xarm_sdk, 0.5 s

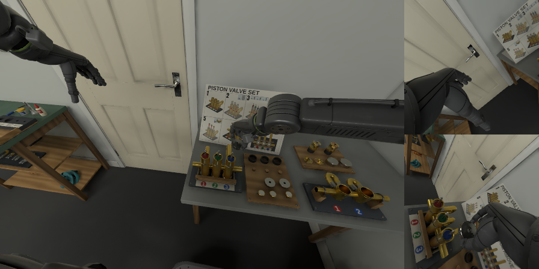R 486 -56 205, 0 0 -100, 82 57 0, 22, tips 12 16 104, 13 63 105, 5 38 53, -8 34 48, -18 34 44. L 446 368 386, 0 0 -100, -100 0 0, 81, tips 13 10 103, 18 -89 104, 3 -90 105, -11 -90 102, -24 -88 86. Base. Camera 135 14 559, 72 11 -68, 15 -99 0
right.set_servo_cartesian([486.3, -55.6, 204.7, 179.9, 0.3, 124.4])
right.set_gripper_position(233)
right.move_thumb(12.5, 15.5, 104.5)
right.move_index(13.3, 62.7, 105.3)
right.move_middle(5.4, 37.8, 52.7)
right.move_ring(-8.0, 34.3, 47.9)
right.move_little(-17.9, 34.0, 43.6)
left.set_servo_cartesian([445.5, 368.5, 385.7, 179.9, 0.0, -90.0])
left.set_gripper_position(850)
left.move_thumb(12.6, 10.4, 103.3)
left.move_index(17.7, -89.1, 104.2)
left.move_middle(3.4, -89.6, 105.2)
left.move_ring(-10.5, -90.1, 102.1)
left.move_little(-23.6, -87.9, 85.7)
base.move(0.0, 0.0, 0.0)

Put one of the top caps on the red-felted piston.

right.set_servo_cartesian([473.0, 49.5, 207.4, 180.0, -0.2, 130.0])
right.set_gripper_position(69)
right.move_thumb(13.7, 29.1, 101.7)
right.move_index(14.5, 49.1, 102.6)
right.move_middle(5.4, 37.8, 52.6)
right.move_ring(-8.9, 35.3, 47.0)
right.move_little(-17.9, 35.0, 42.6)
left.set_servo_cartesian([445.5, 369.1, 385.5, 179.8, -0.1, -90.0])
